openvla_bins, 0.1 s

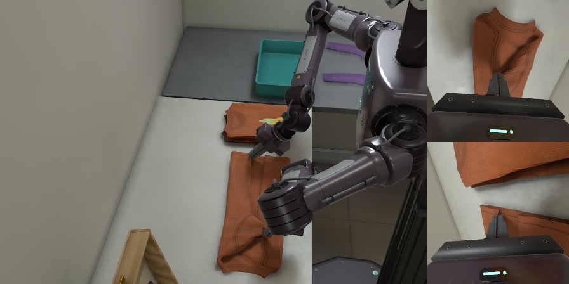R 135 41 1789, -61 52 60, 78 54 32, 2. L 159 258 1525, -45 61 65, -88 -43 -21, 2. Base. Camera 1245, -1 -75 -66

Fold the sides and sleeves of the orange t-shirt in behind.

126 125 126 128 132 124 0 122 122 125 127 131 125 0 128 128 128
